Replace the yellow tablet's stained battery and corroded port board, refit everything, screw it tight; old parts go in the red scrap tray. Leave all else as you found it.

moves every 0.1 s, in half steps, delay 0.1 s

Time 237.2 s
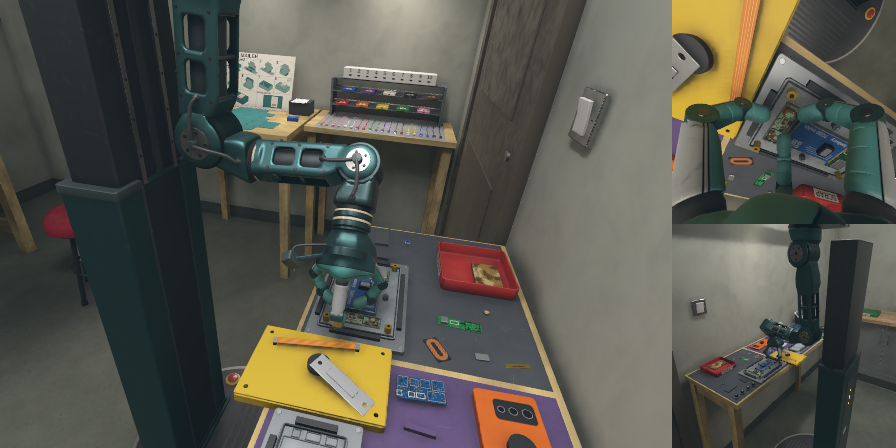C529 R509608370500600500520500598035t500474637i522513637m478513636e449547404

hold
R500508500t500504500i496497500m504497500
R500518500
R500524500t500504500i496497500m504497500
R500520500t500503500
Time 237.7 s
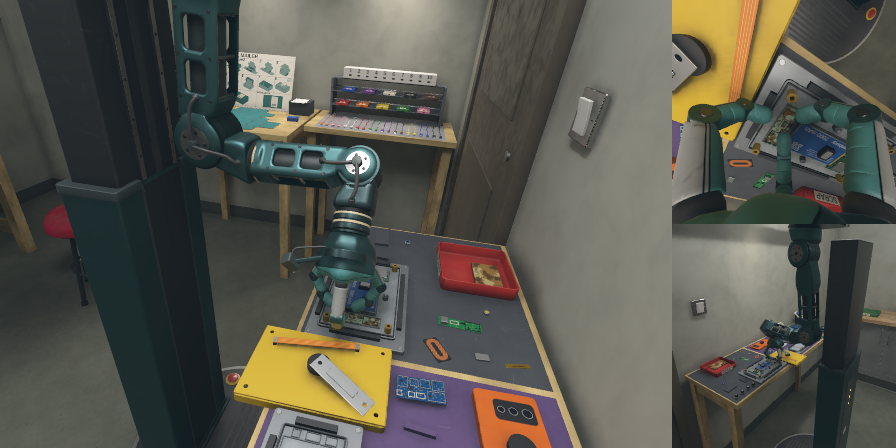C529 R509611370500600500520500598027t500478637i519511637m481511637e449547404

R500512500t500501499i497498499m503498499
Rt500501500i499499500m501499500
Rt500500499i498499499m502499499
Rt500503499i496498498m504498498
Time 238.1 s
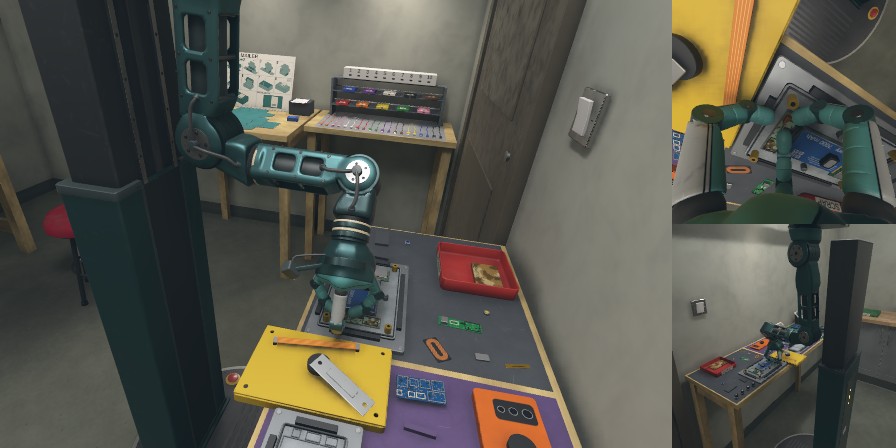C529 R509613370500600500520500598021t500480636i516509636m484509636e449547404

Rt500501500i501500500m499500500
Rt500504501i497498501m503498501
Rt500504501i497498501m503498501
Rt500504500
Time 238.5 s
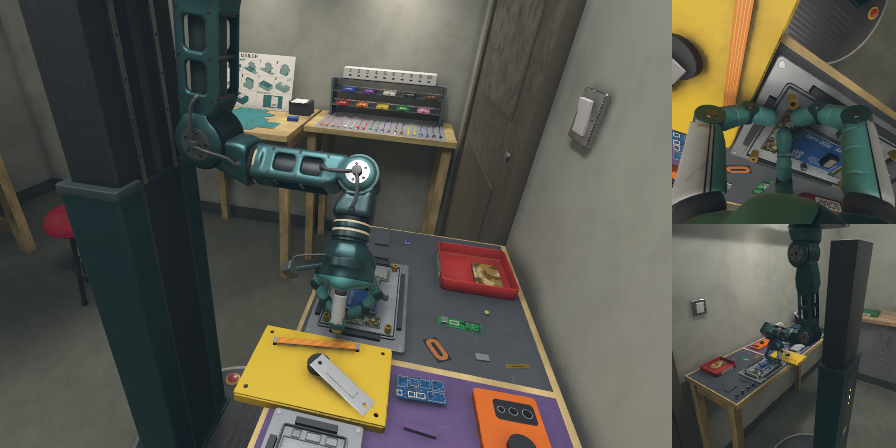C529 R509613370500600500520500598015t500484637i514508637m487508636e449547404

Rt500505500i500500499m504498500
Rt500504500i500500499m500500499
Rt500504500m500500499
Rt500504500
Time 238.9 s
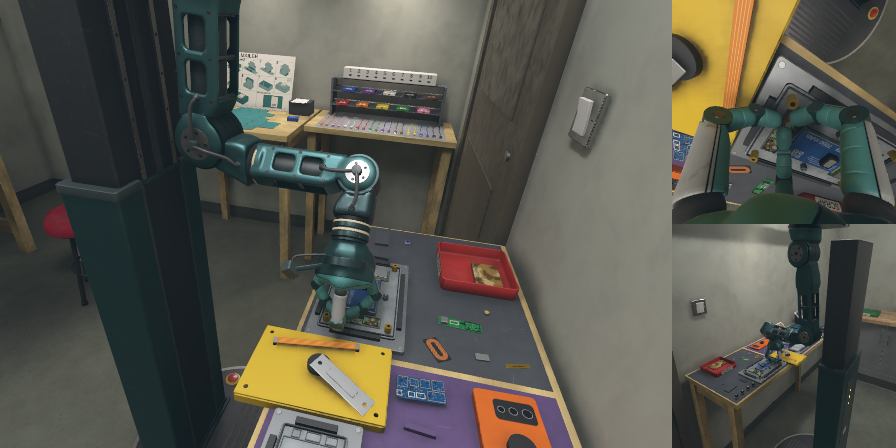C529 R509613370500600500520500598011t500489636i514508637m487507636e449547404

Rt500505500
Rt500505500
Rt500500499i499499499m501499499
Rt500500498i496498498m504498498
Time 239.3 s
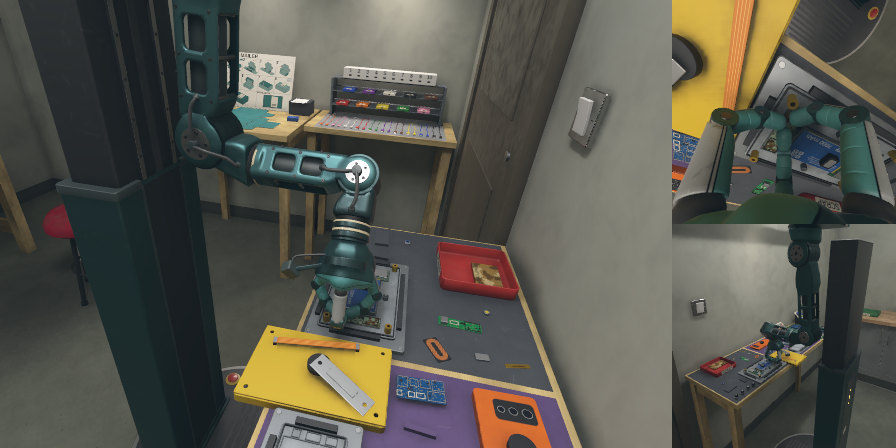C529 R509613370500600500520500598008t500494636i514508636m487507636e449547404

Rt500501497i494497496m506497496
hold
hold
Rt500501500
hold
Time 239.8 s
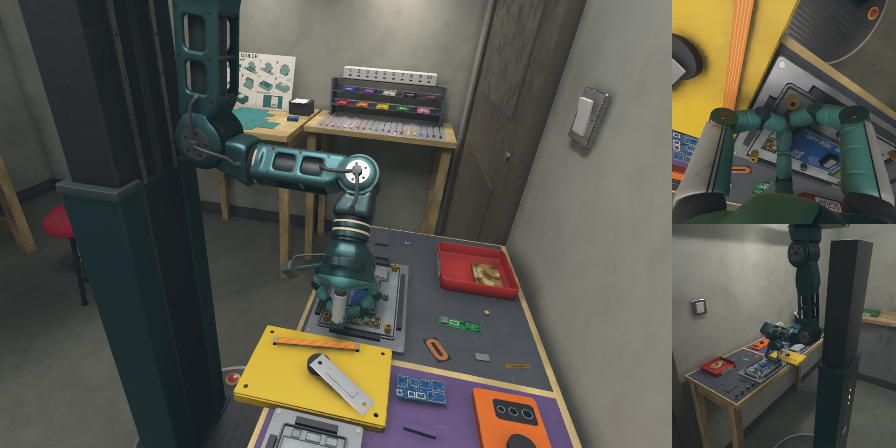C529 R509613370500600500520500598007t500495633i514508636m487507636e449547404

hold
R500496500
R500490500
R500472500
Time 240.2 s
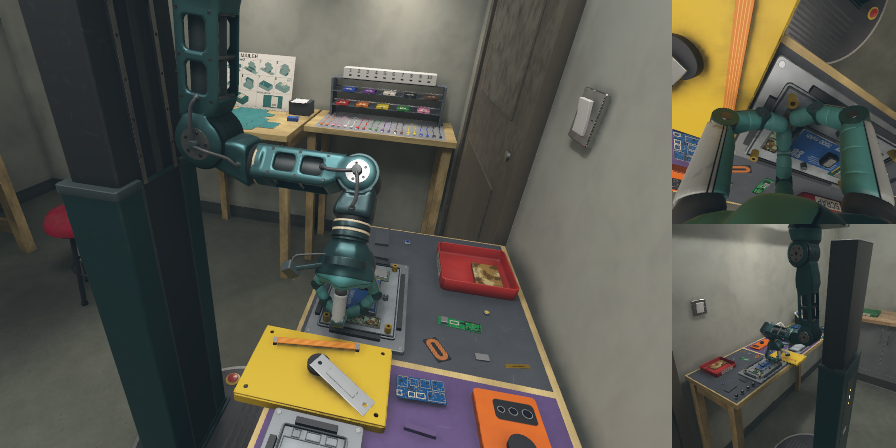C529 R509612370500600500520500598007t500495634i514508636m487507636e449547404

R502454502
R519460512500488500500
R538482527500472500500
R552498534500464500500
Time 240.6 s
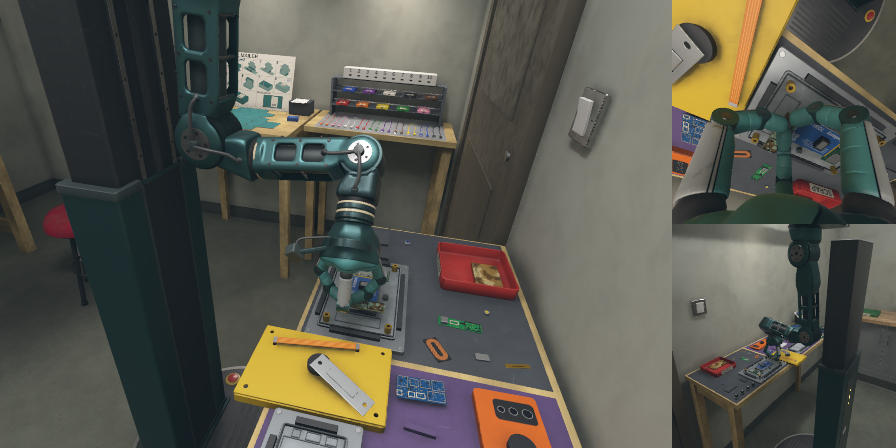C529 R514605373500600500507500600007t500495634i514508636m487507636e450547404

R555500537500462502500
R555500537500462500500
R553500536502462500500
R553500536502464500500
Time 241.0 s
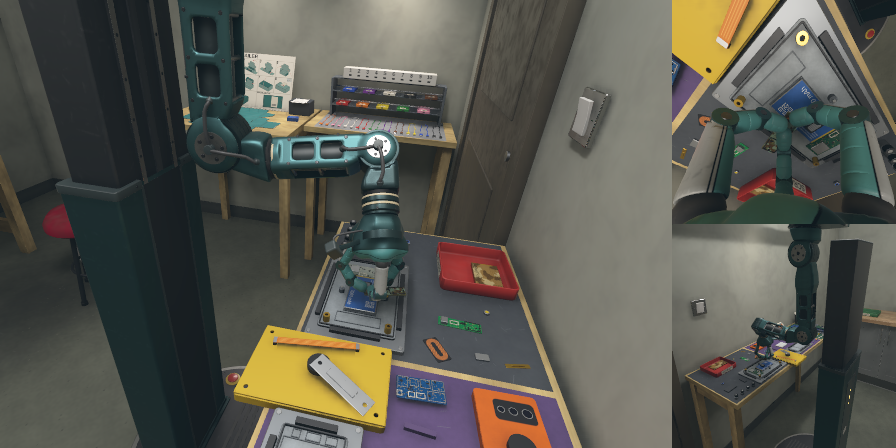C529 R524605380499600500483500599007t500495634i514508636m487507636e455548402

R553500536502464500500
R553500536500462498500
R553500536500462498500
R553500538502462500500
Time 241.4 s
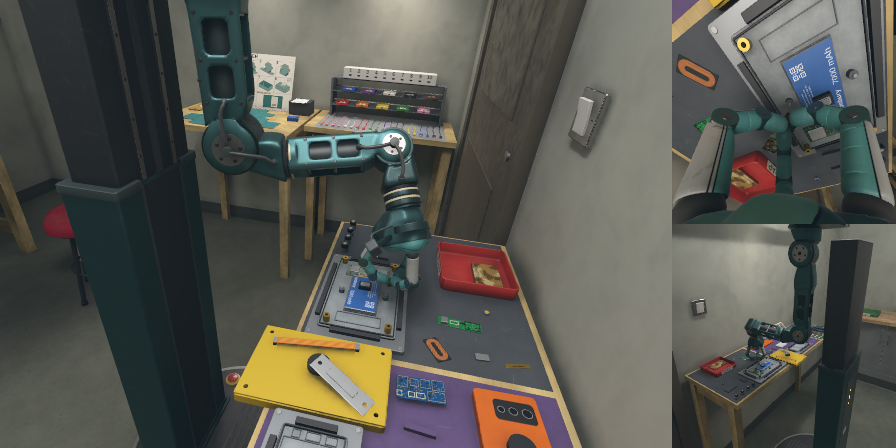C529 R535605387500600499458500591007t500495634i514508636m487507636e462548402

R553500536502464500500
R553500536500464500500
R553500536500462498500
R553498538502462498500
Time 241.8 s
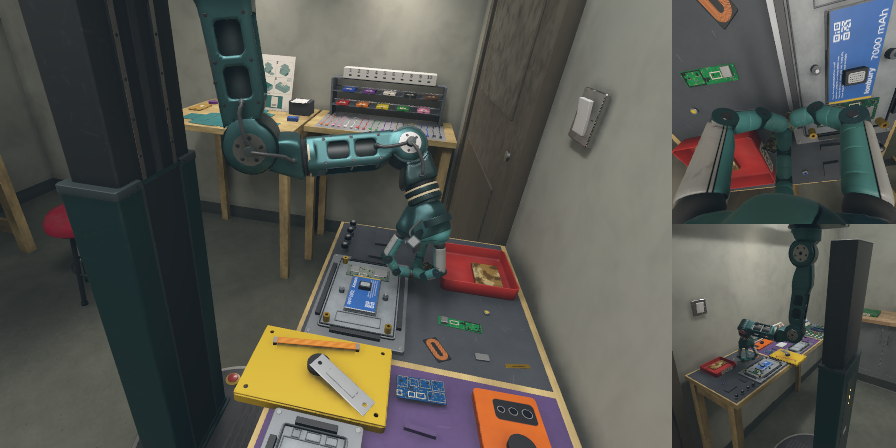C529 R546605395500600499435500576007t500495634i514508636m487507636e469547402

R553500536502462500500
R555500535500462500500
R553500536500464500500
R553498536502464498500
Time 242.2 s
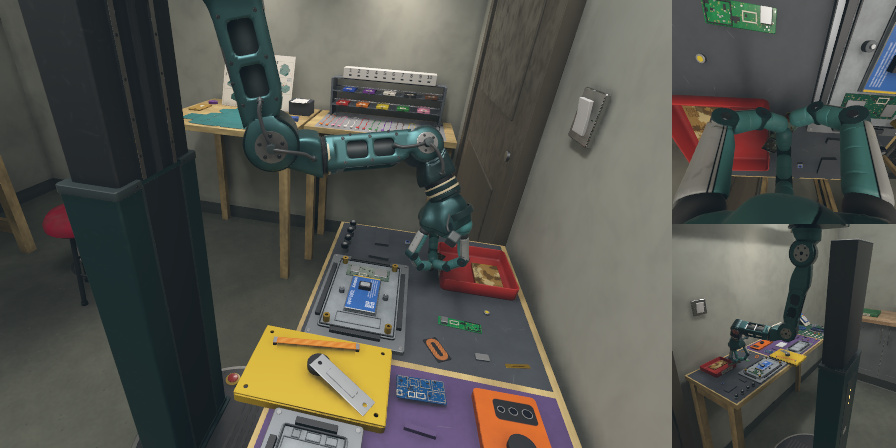C529 R557605403499600499417500555007t500495634i514508636m487507636e477546404

R553498536502462498500
R553500536500462500500
R552500534500464500500
R543500528502470500500
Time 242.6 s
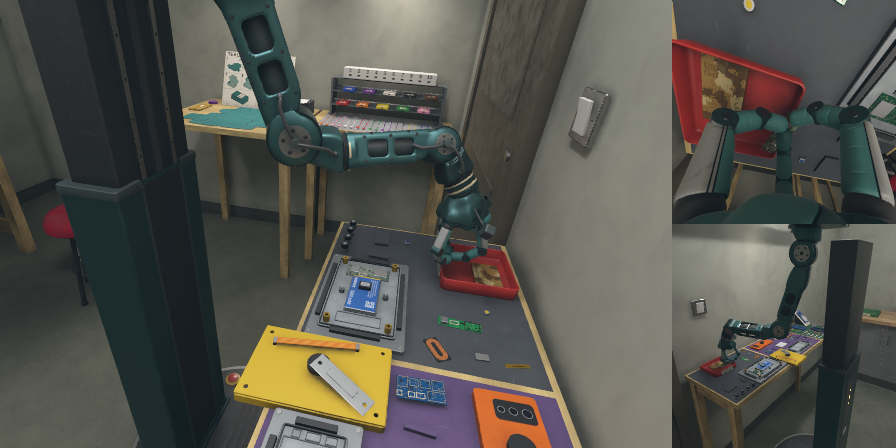C529 R568605410499600500405500531007t500495634i514508636m487507636e487543406

R531498520502478498500
R517498511500488498500
hold
hold
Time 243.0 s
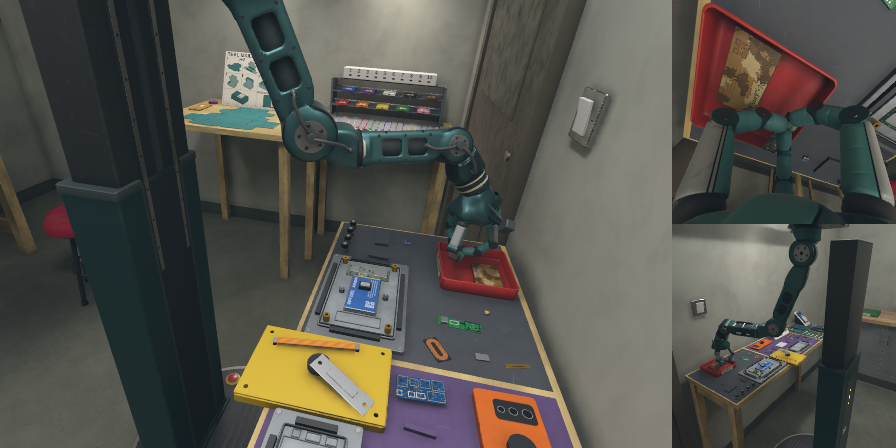C529 R573605413500600499402500521007t500495634i514508636m487507636e490542406

R500500500
hold
hold
R498512500
R496528501
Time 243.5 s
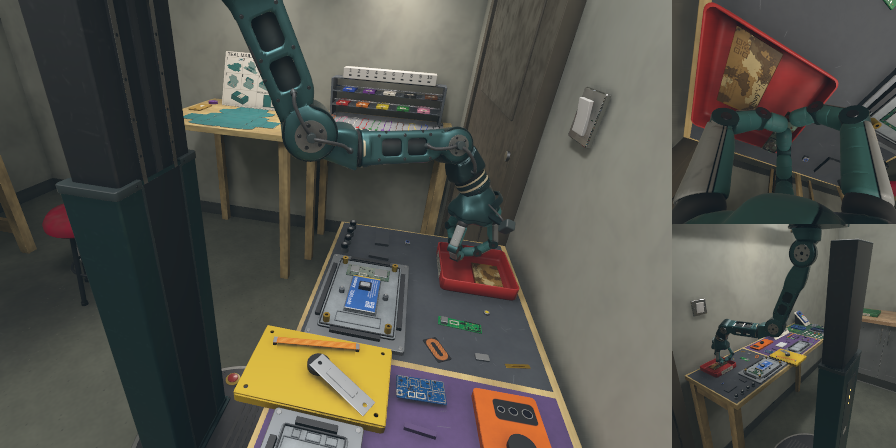C529 R573606413500600500402500521007t500495634i514508636m487507636e490542406

R496538501
R498538500
R500534500
R500526500
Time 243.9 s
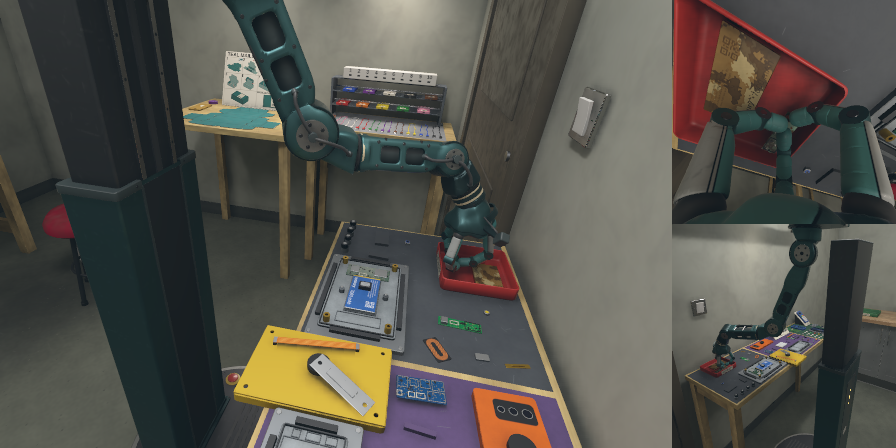C529 R572614413500600500402500521007t500495634i514508636m487507636e491541407

R500514500
hold
hold
hold
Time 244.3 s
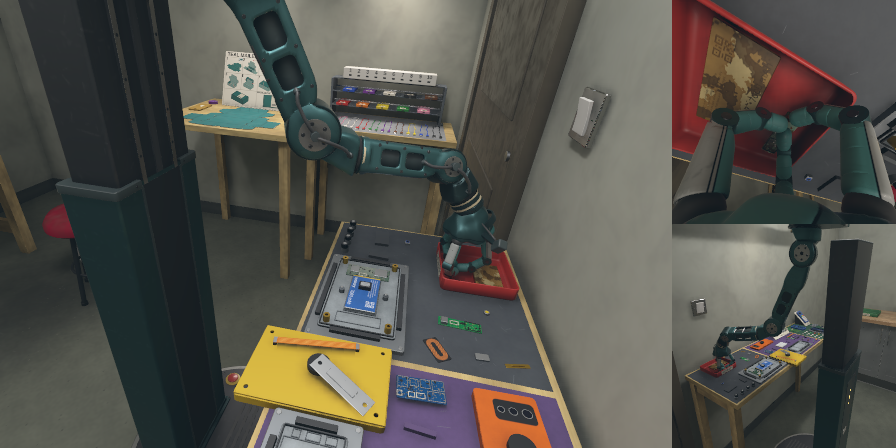C529 R572616413500600500402500521007t500495634i514508636m487507636e492541407

Rt500497501i496497497m504498497
Rt500491502i499500499m500500499
Rt500487503i502501500m497502500
Rt500489502i503502500m496502500
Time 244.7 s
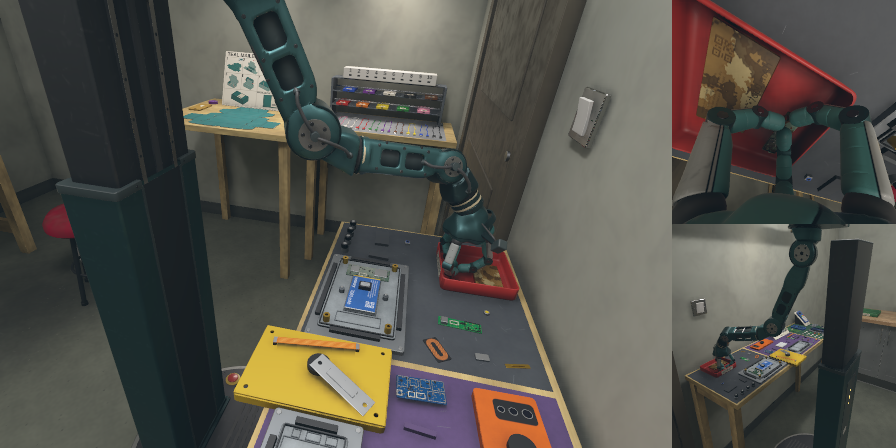C529 R572616413500600500402500521015t500485636i515508636m486508636e492541407

Rm496502501
hold
hold
hold
R500486500
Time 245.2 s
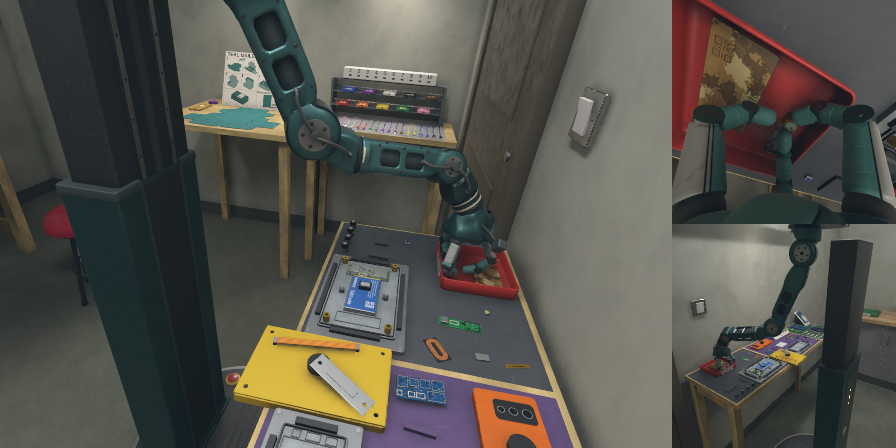C529 R572616413500600500402500521022t500481637i517510636m483510637e492541407

R500468500
R500456500
R500456498
R499466496502506502500
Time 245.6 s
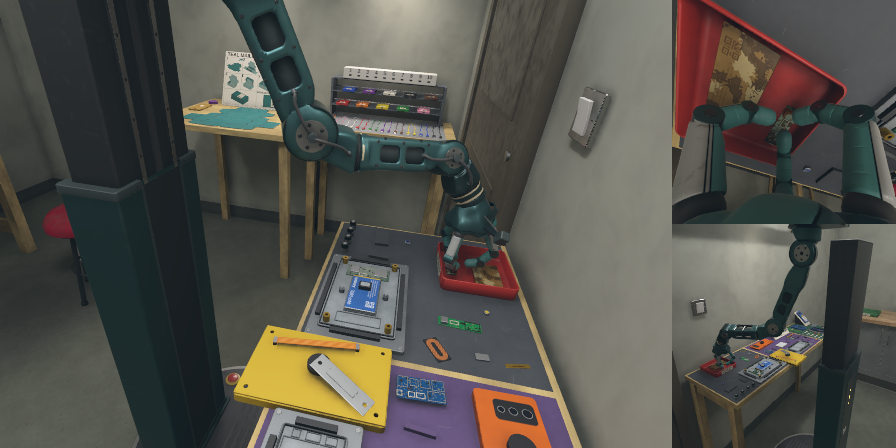C529 R572609413501600500402501521022t500481637i517510636m483510637e490542406

R498480490500512502500
R494492481500522500500
R490498473500530500500
R487500468500536500500
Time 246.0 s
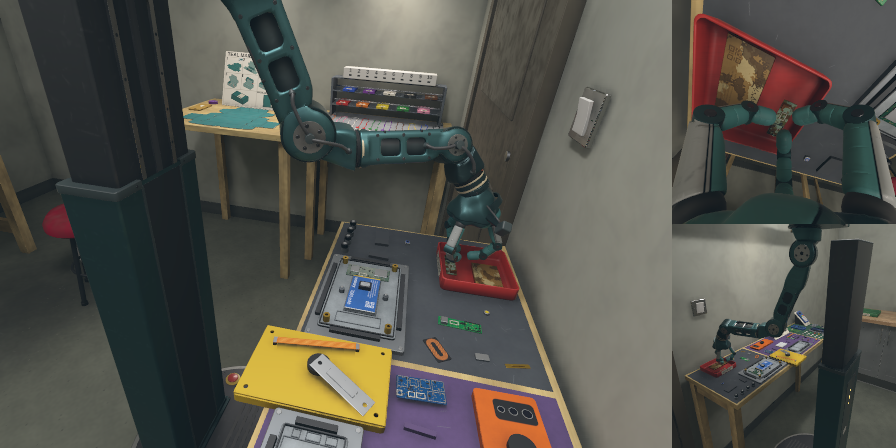C529 R571605410500600500405500532022t500481637i517510636m483510637e489542406

R485500468500538500500
R485500468500538500500
R487500468498538500500
R489500468498538500500
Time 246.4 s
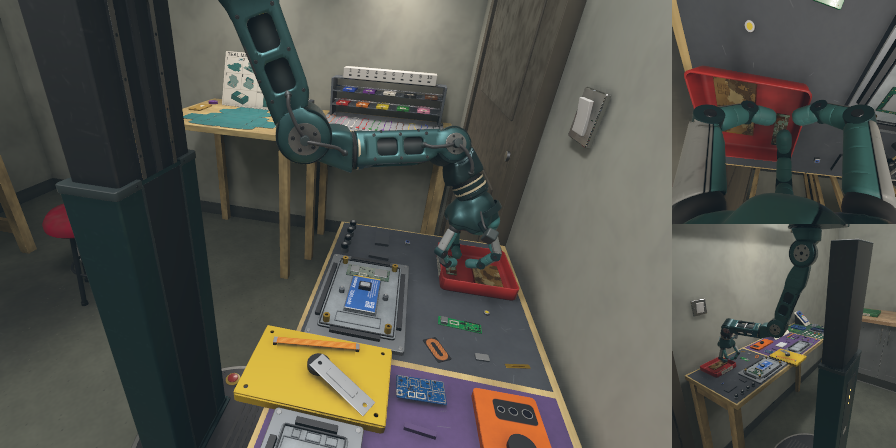C529 R568605404500600501417500556022t500481637i517510636m483510637e488543405

R487500468500538500500
R487500468500538500500
R487500468500538502500
R487500468498536502500
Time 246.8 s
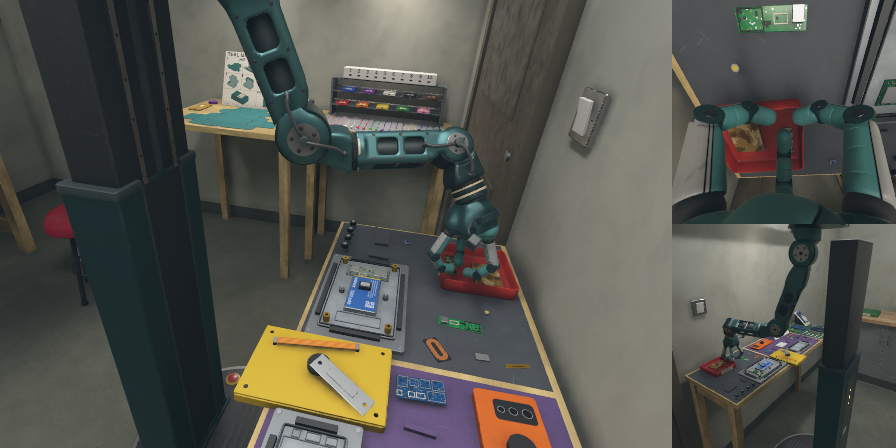C529 R565605397500600500436500577022t500481637i517510636m483510637e489542404

R487500468498536500500
R487500468500538500500
R487500468500538500500
R487500468500538500500
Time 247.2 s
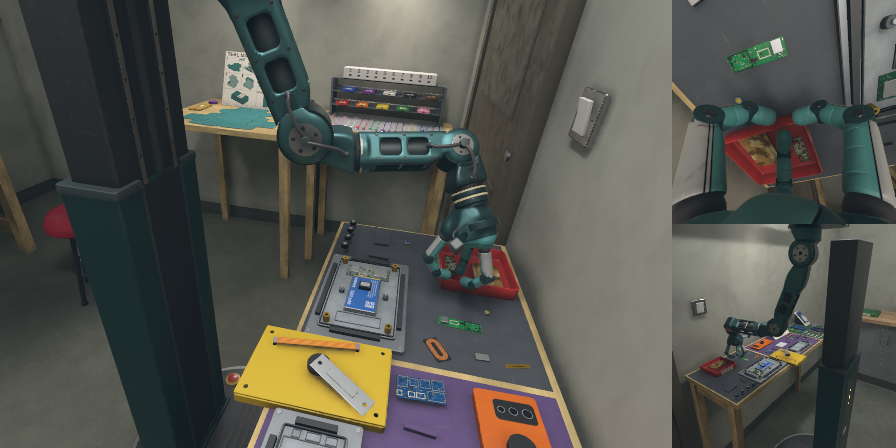C529 R563605390500600500459500591022t500481637i517510636m483510637e490542403

R485500470500536500500
R487500468500536502500
R487500468498536502500
R487500468498538500500
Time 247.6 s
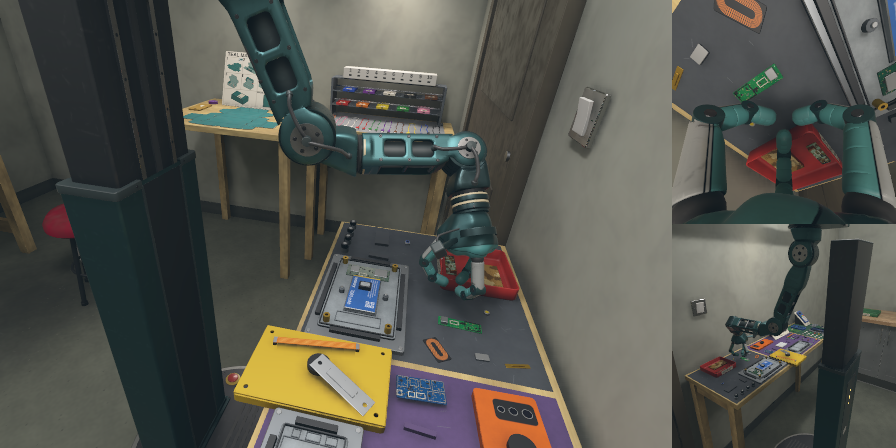C529 R560605383500600500488500599022t500481637i517510636m483510637e492541401

R487500468500538500500
R487500468500536500500
R487500470500536500500
R491500475500530500500
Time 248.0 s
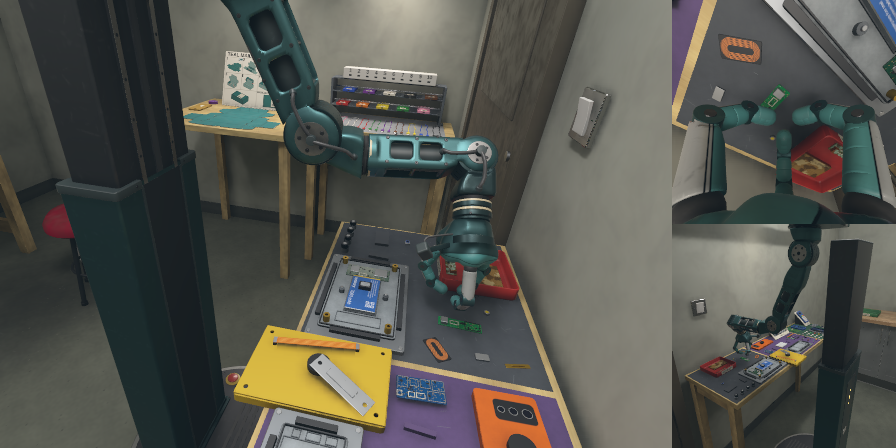C529 R557605376500600500515500599022t500481637i517510636m483510637e494540399

R492500481500522502500
R496500491500512502500
R499498496
hold
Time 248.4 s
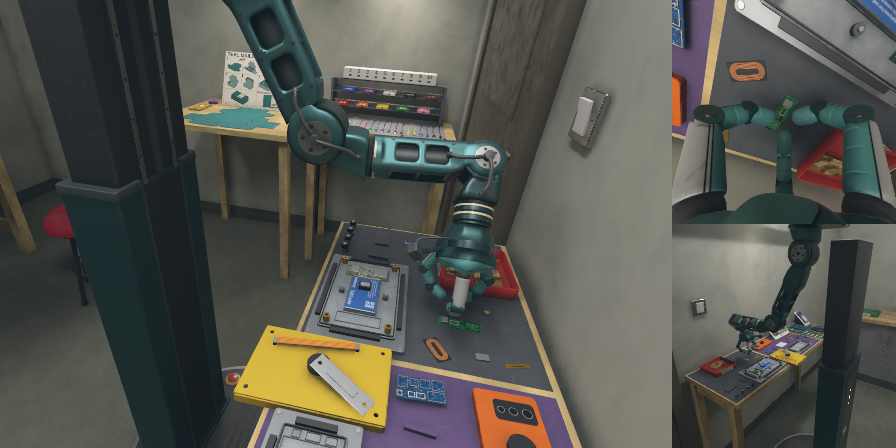C529 R556605374500600500526500597022t500481637i517510636m483510637e495540398

hold
R498518500
R498534500
R498542500
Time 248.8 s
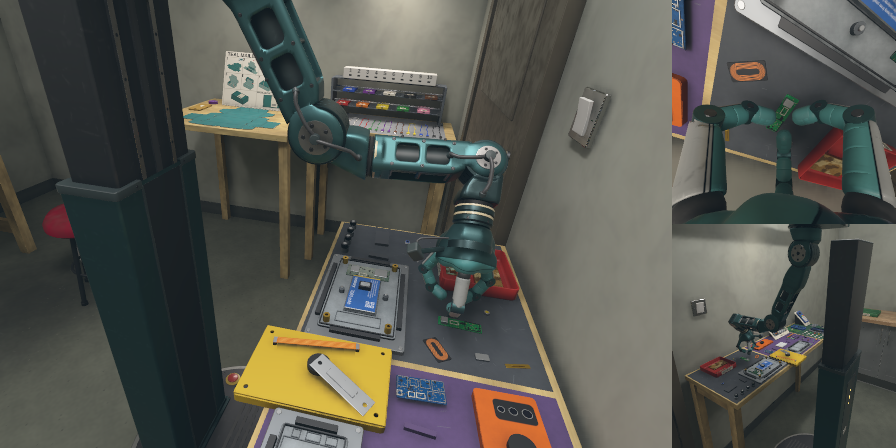C529 R555608373500600500526500597022t500481637i517510636m483510637e496540398

R500540500
R498534500
R498526500
R500514500
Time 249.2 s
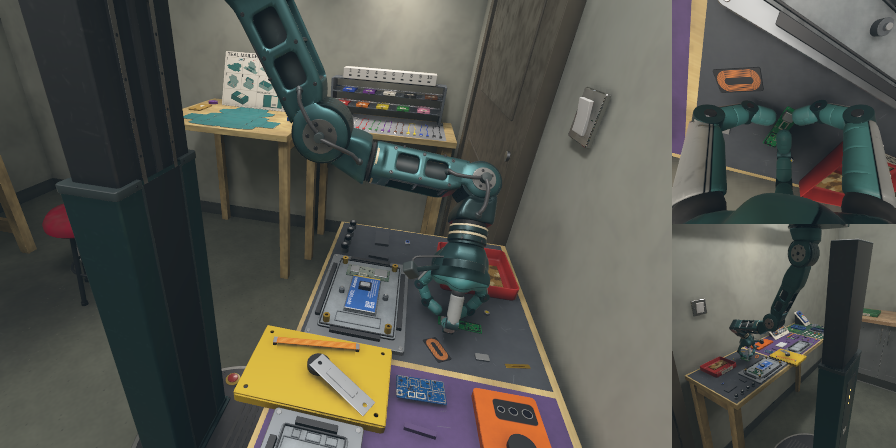C529 R555615374500600500526500597022t500481637i517510636m483510637e497539397

hold
R500500500
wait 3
Rt500506500i496498500m504497500
hold
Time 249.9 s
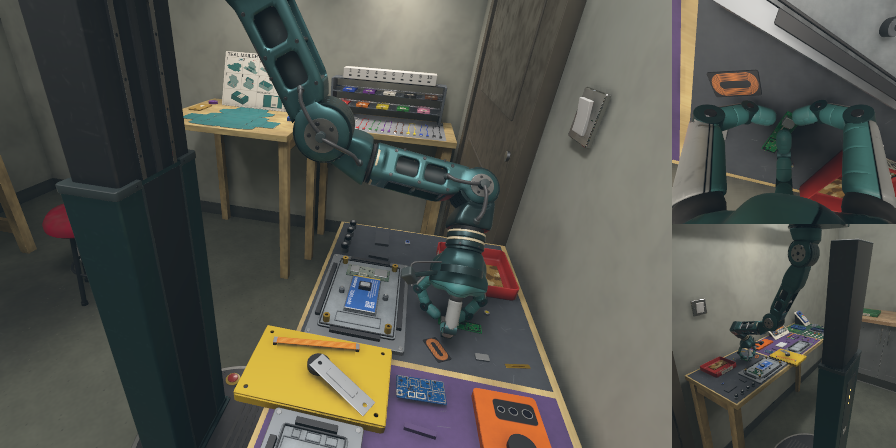C529 R555617374500600500525500597020t500482637i516509636m484509637e497539397

Rt500505500i496498500m505497500
Rt500504500i496498500m505497500
Rt500504500i499500500m501500500
Rt500504500i500500499m500500499
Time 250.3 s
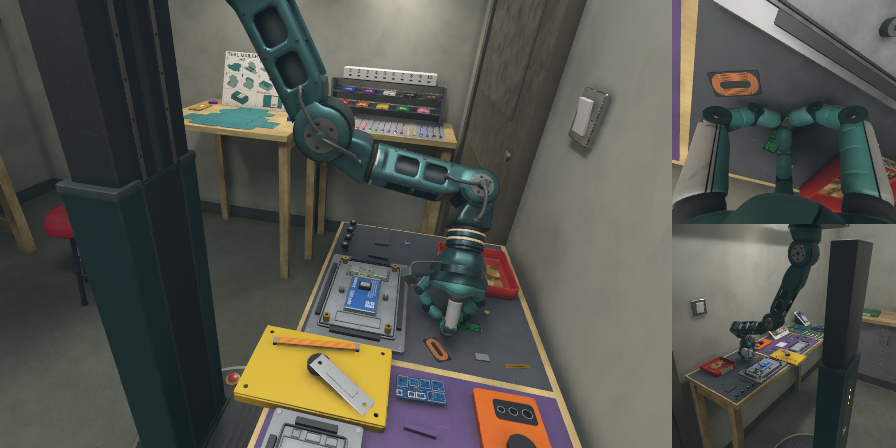C529 R555617374500600500525500597011t500489637i514508638m487507638e497539397

Rt500505500
Rt500505500
Rt500500499i498499499m502499498
Rt500500498i496497498m505497497
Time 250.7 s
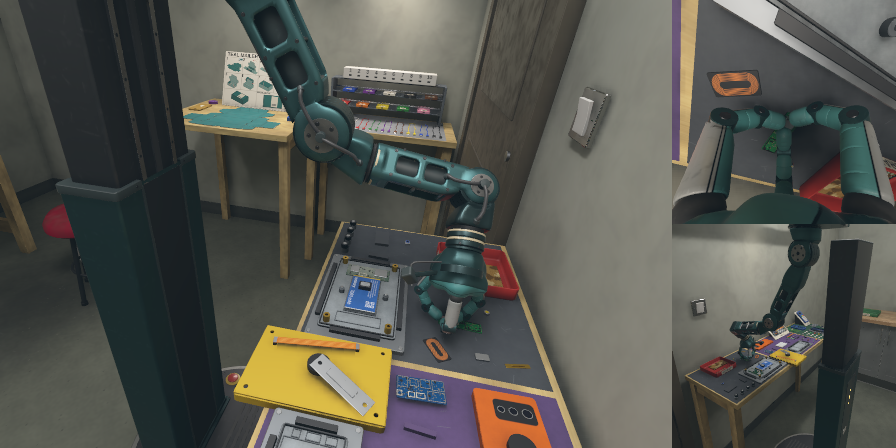C529 R555617374500600500525500597008t500494637i514508636m487508637e497539397

Rt500501497i494496496m507496496
hold
hold
hold
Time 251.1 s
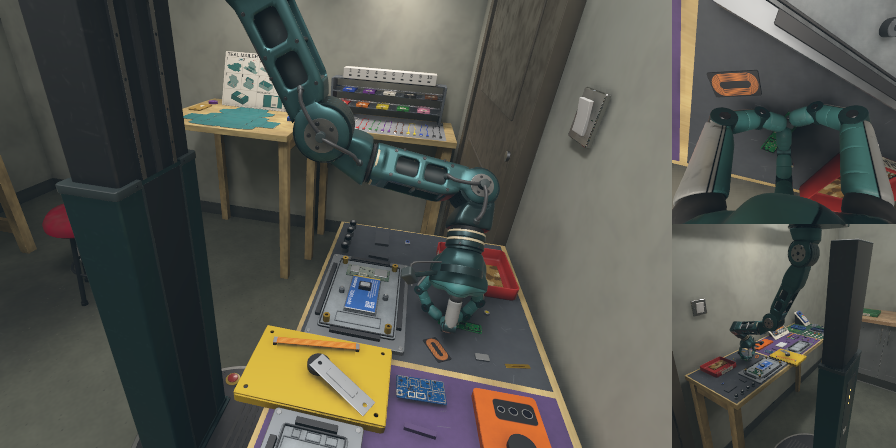C529 R555617374500600500525500597007t500495634i514508637m487507637e497539397

hold
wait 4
R500496500
R500488500
R500470500
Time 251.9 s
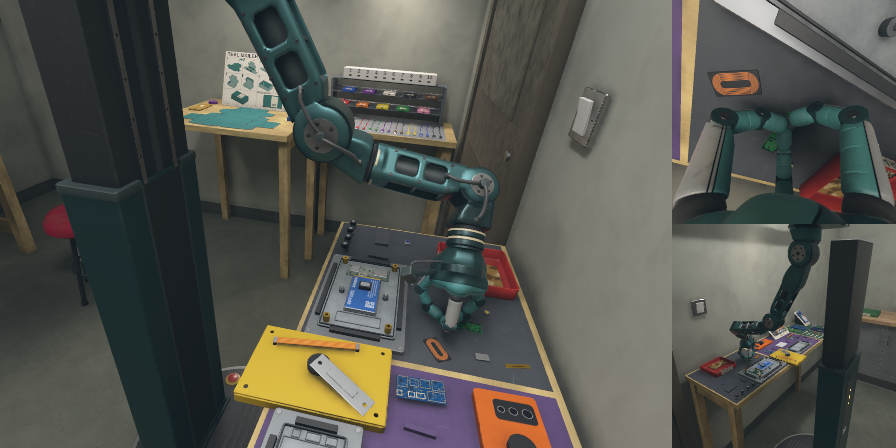C529 R555616374500600500525500597007t500495634i514508637m487507637e497539397

R492456500
R458458497500498500500
R421472493
R398488491500498500500
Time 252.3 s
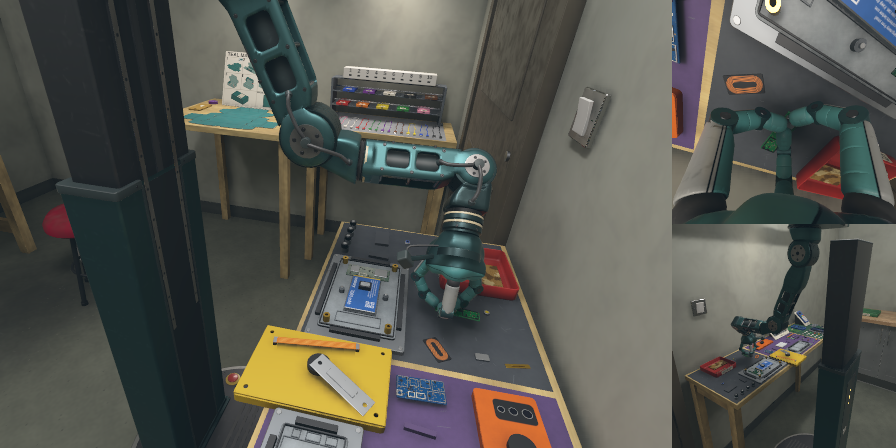C529 R545607373500600500525500597007t500495634i514508637m487507637e486543398

R392496491500496500500
R390500491
R392500493500496502500
R394502492
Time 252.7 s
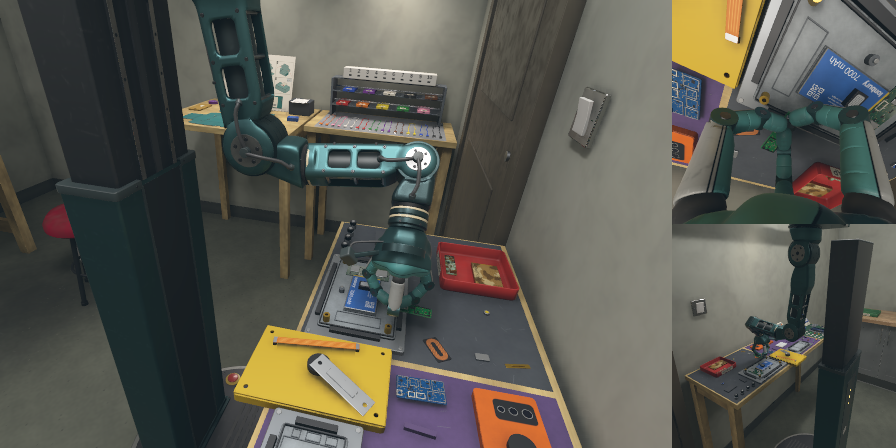C529 R522607371500600501522499598007t500495634i514508637m487507637e464547401

R402504492500498500500
R427514495500498500500
R458522497
R483518497
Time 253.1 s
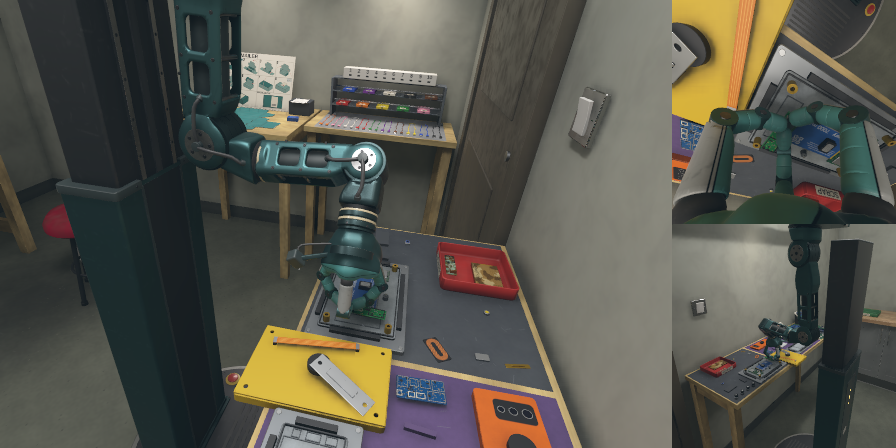C529 R509610370500600501521499598007t500495634i514508637m487507637e450547404

hold
hold
hold
hold
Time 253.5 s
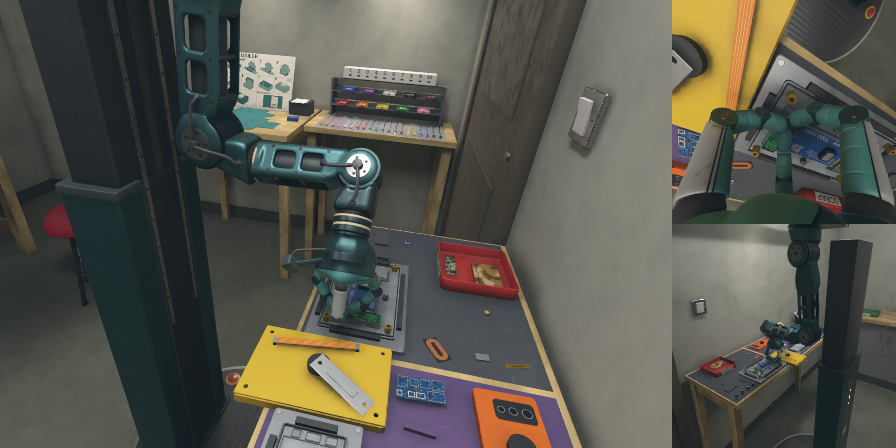C529 R509611370500600501521499598007t500495634i514508637m487507637e449547404

hold
hold
hold
hold
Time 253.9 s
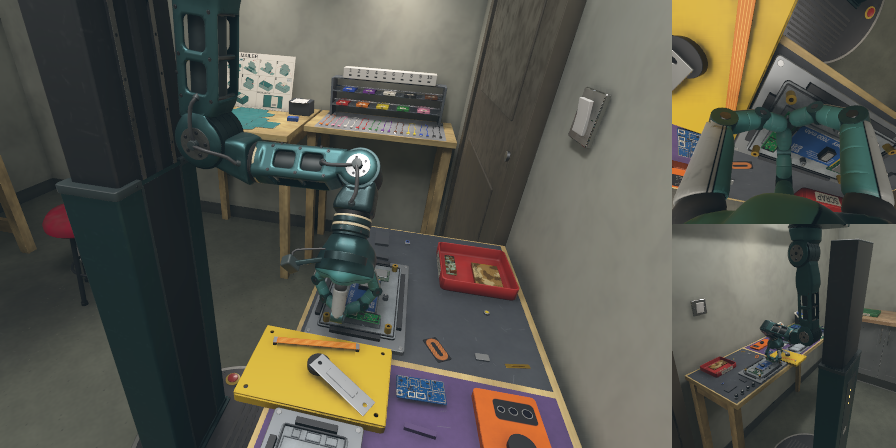C529 R509610370500600501521499598007t500495634i514508637m487507637e449547404

hold
hold
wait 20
R500504500500496498500
R502508500500492498500
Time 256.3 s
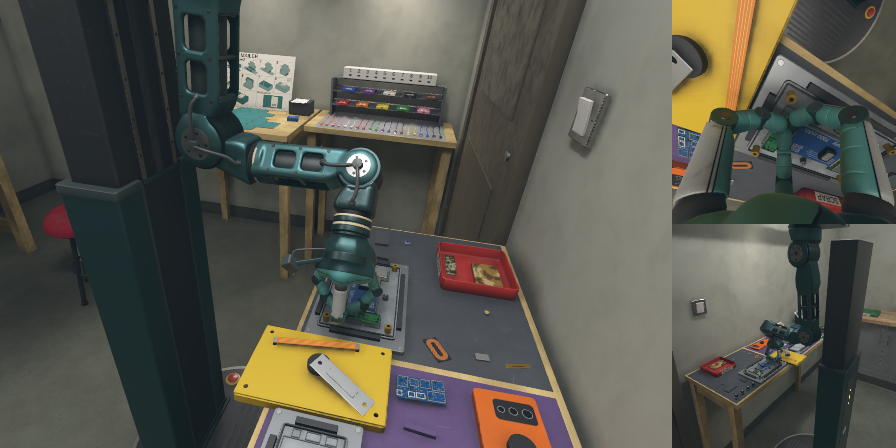C529 R509611370500600501520499598007t500495634i514508637m487507637e449547405

R500512498502494498500
R500510498
R500508500
R502506500
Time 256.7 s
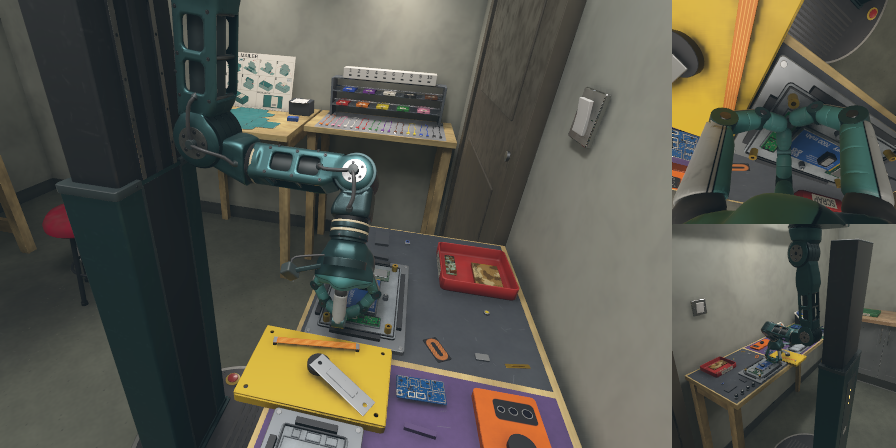C529 R509613370501600501517498598007t500495634i514508637m487507637e448547405

R502504500
R502502502
R500502502
hold
R498502500
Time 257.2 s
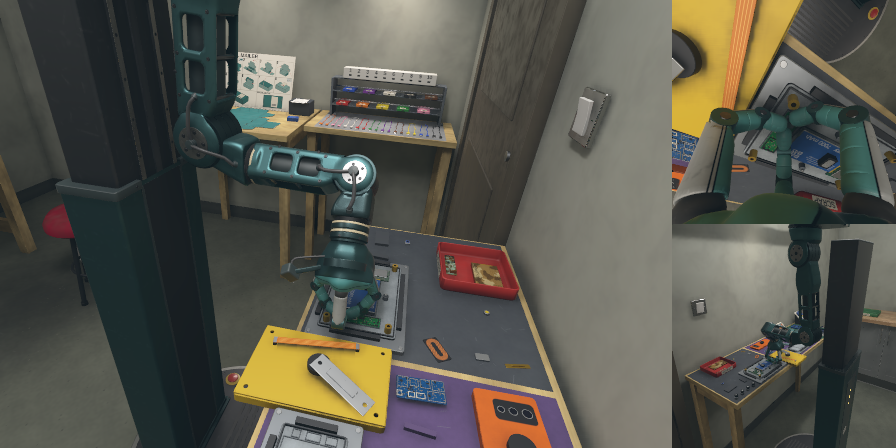C529 R509613370502600501517499598007t500495634i514508637m487507637e448547405

R500502498
hold
R502502498
hold
R500502500
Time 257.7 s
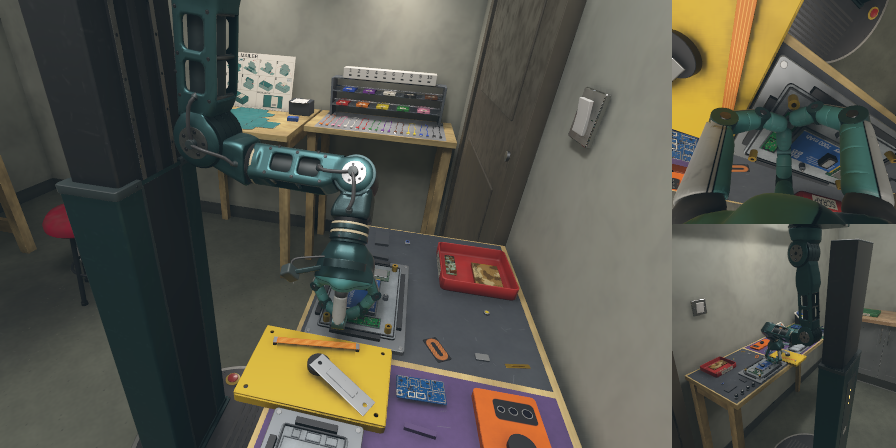C529 R509613369501600501517498598007t500495633i514508637m487507637e448547405

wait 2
Rt500498501i495497497m505497496
Rt500491502i500500498m499501498
Rt500483503i506504500m493504500
Rt500482502i508505500m490506500
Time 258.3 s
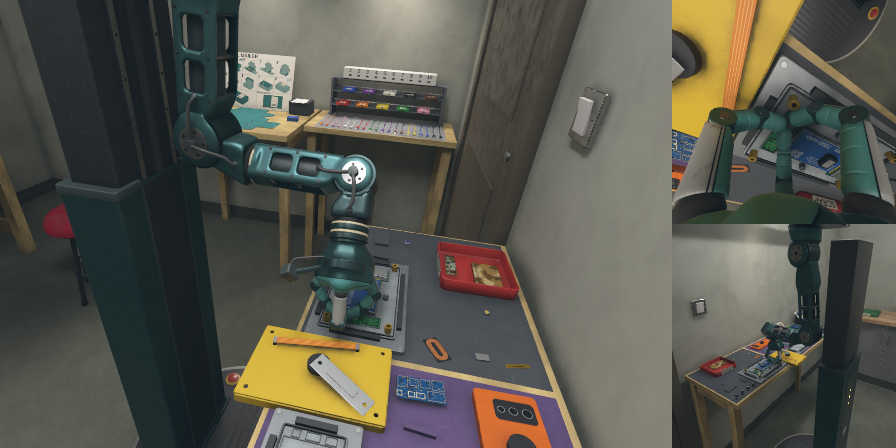C529 R509614370501600501517498598015t500486636i515509635m486508636e448547405

hold
Rt500495500
hold
hold
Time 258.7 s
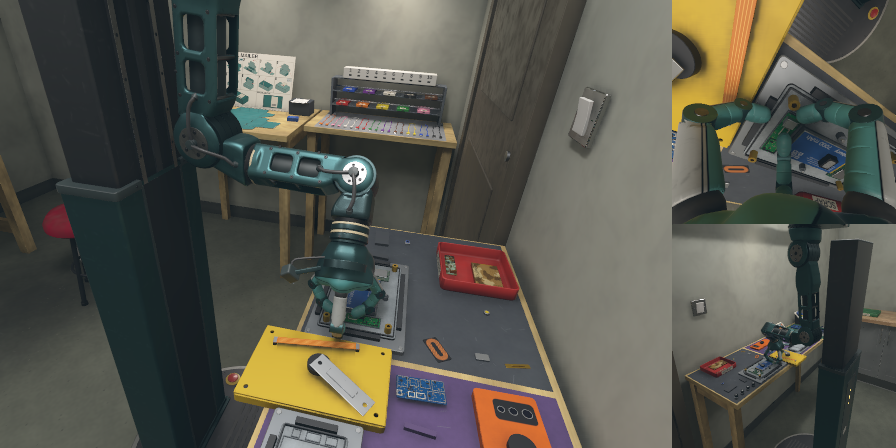C529 R509614370501600501517499598035t500474636i522513636m477513637e448547405

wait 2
R500492500
R500478500
R507470515
R523468538498500500500
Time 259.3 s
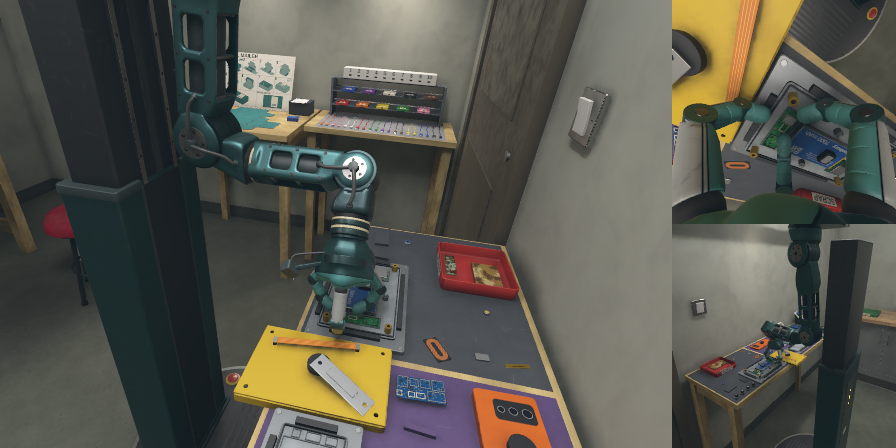C529 R509610370501600501517499598035t500474636i522513636m477513637e448547405

R536476562498502502500
R545488576498504502500
R540500571500504502500
R530504555
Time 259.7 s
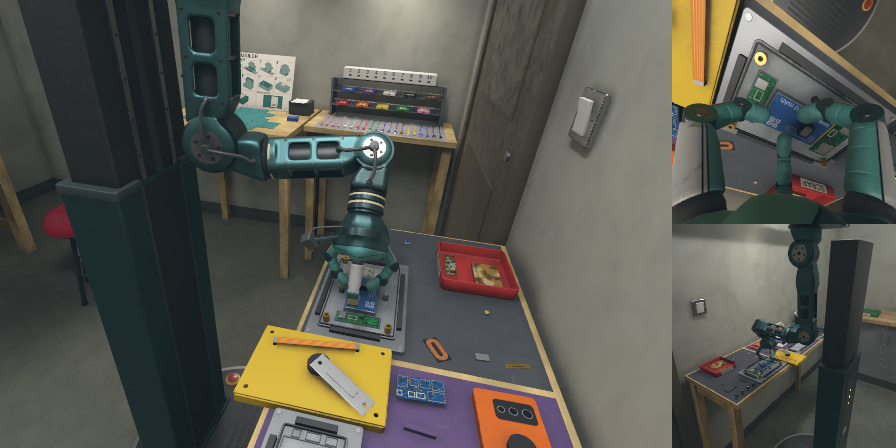C529 R517607384500600499519501598035t500474636i522513636m477513637e454547402

R517504533502502502500
hold
hold
R500500500500500500500
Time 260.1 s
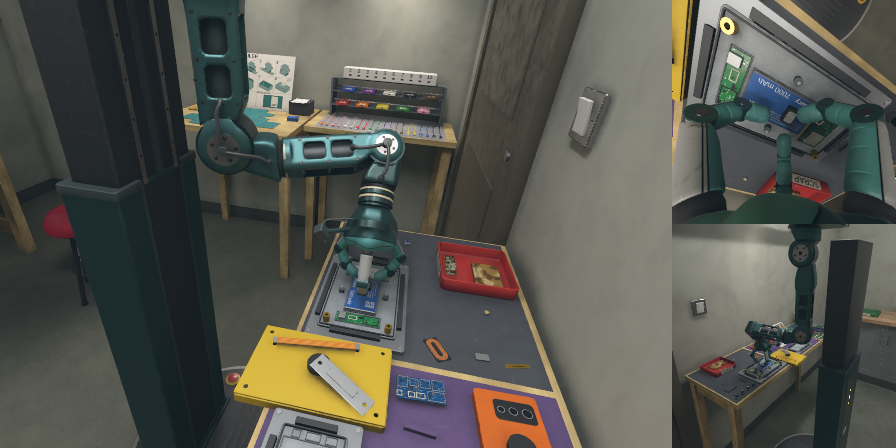C529 R519607388500600500520500598035t500474636i522513636m477513637e457548401

hold
hold
R500512500
R500522502
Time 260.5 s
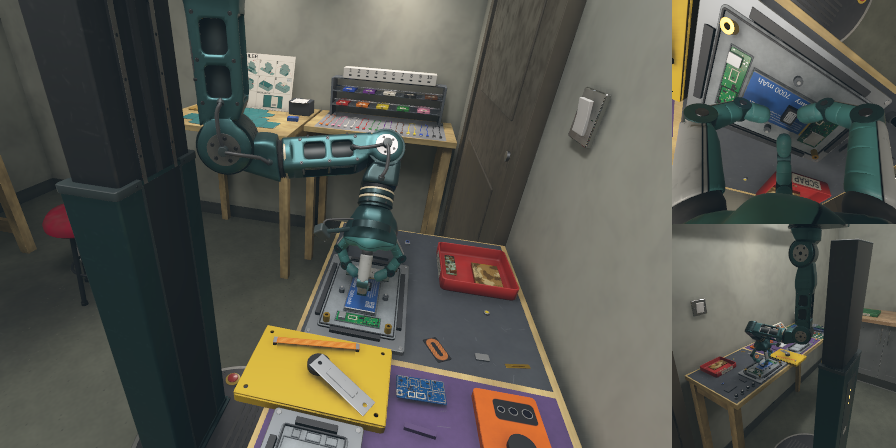C529 R520608389500600500520500598035t500474636i522513636m477513637e458548401

R500520502
R502514502
hold
R500502500
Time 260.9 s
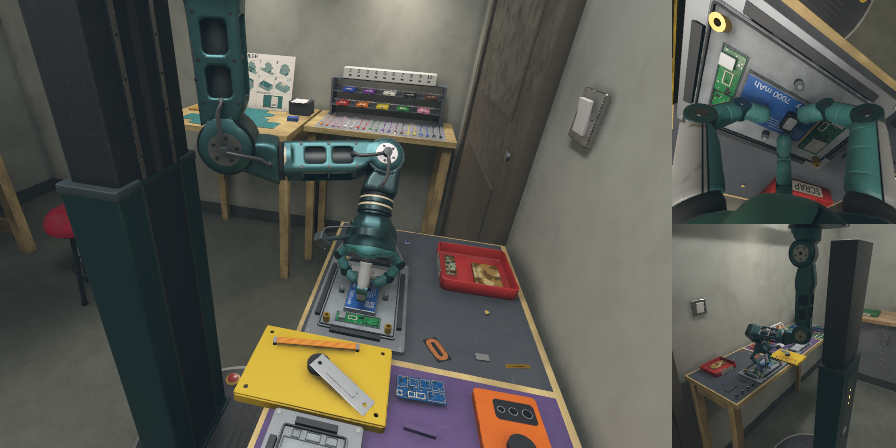C529 R520611389500600500520500598035t500474636i522513636m477513637e458548401

hold
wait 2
Rt500504500i498499500m503499500
Rt500506500i496498500m504497500
hold
